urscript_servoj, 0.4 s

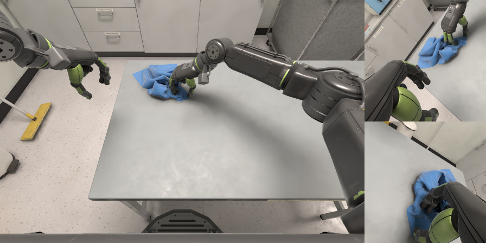R joints 77 20 -86 68 97 -50 -31, 570 2 837, 2 2 -100, 31 95 2, 36, tips 15 21 124, 24 72 125, 6 72 125, -10 40 67, -22 39 59. L joints 90 70 -78 123 79 -67 30, 443 234 990, 0 -1 -100, -91 43 0, 45, tips 15 -17 124, 24 -77 125, 7 -77 125, -10 -40 66, -22 -40 59. Torso joints 369. Base. Head 0 55. Camera 94 1 1327, 57 0 -82, 0 -100 0
servoj([1.3440, 0.3524, -1.5022, 1.1874, 1.6987, -0.8762, -0.5476]) # right
rq_move(160) # right
set_thumb([0.015, 0.021, 0.124]) # right
set_index([0.024, 0.072, 0.125]) # right
set_middle([0.006, 0.072, 0.125]) # right
set_ring([-0.010, 0.040, 0.067]) # right
set_little([-0.022, 0.039, 0.059]) # right
servoj([1.5696, 1.2257, -1.3573, 2.1487, 1.3750, -1.1768, 0.5307]) # left
rq_move(134) # left
set_thumb([0.015, -0.017, 0.124]) # left
set_index([0.024, -0.077, 0.125]) # left
set_middle([0.007, -0.077, 0.125]) # left
set_ring([-0.010, -0.040, 0.066]) # left
set_little([-0.022, -0.040, 0.059]) # left
set_torso([0.369])
set_base([0.000, 0.000, 0.0000])
set_head([0.0003, 0.9604])

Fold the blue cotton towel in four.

servoj([1.3421, 0.3493, -1.5066, 1.1821, 1.6960, -0.8787, -0.5474]) # right
rq_move(195) # right
set_thumb([0.015, 0.027, 0.124]) # right
set_index([0.024, 0.064, 0.125]) # right
set_middle([0.006, 0.063, 0.125]) # right
set_ring([-0.010, 0.040, 0.066]) # right
set_little([-0.021, 0.039, 0.059]) # right
servoj([1.5700, 1.2247, -1.3571, 2.1483, 1.3750, -1.1776, 0.5312]) # left
set_thumb([0.015, -0.016, 0.124]) # left
